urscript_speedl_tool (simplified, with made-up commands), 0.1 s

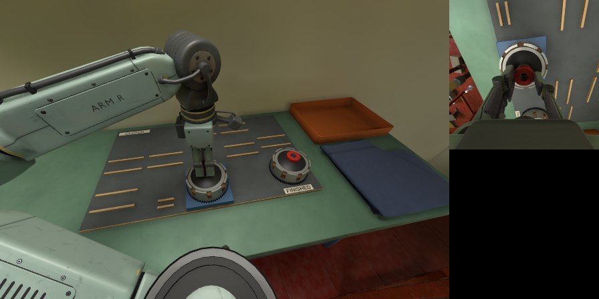R -50 336 280, 0 100 0, -6 0 100, 37. Base. Camera 1312, 0 71 70, 100 0 0

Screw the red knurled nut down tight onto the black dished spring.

speedl(in_tool([0.000, 0.000, 0.016, 0.00, 0.00, 0.00]), a=5)
rq_move(196)
set_base([0.000, 0.000, 0.00])
